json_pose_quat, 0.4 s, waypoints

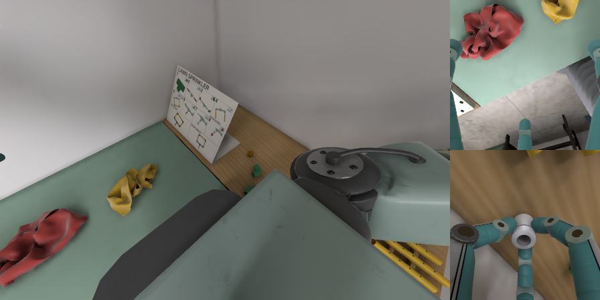R -139 -596 45, 0 0 -100, 86 50 0, 21, tips 0 -20 146, 15 8 146, -16 10 146. L 485 253 368, 0 0 -100, 0 -100 0, 142, tips 0 82 147, 71 -41 147, -71 -41 147. Base. Head -41 53. Camera 78 -50 599, 45 -40 -80, -66 -75 0
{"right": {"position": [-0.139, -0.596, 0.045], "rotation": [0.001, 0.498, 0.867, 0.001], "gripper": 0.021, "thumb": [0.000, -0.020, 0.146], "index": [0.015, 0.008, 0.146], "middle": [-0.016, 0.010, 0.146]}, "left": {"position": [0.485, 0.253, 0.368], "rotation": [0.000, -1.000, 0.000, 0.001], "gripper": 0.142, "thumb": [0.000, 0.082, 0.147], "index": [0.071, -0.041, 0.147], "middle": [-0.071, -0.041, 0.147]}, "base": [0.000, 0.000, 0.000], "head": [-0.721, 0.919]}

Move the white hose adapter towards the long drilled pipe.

{"right": {"position": [-0.139, -0.596, 0.037], "rotation": [0.000, 0.499, 0.867, 0.000], "gripper": 0.007, "thumb": [0.000, -0.006, 0.139], "index": [-0.004, -0.003, 0.135], "middle": [0.002, -0.001, 0.135]}}
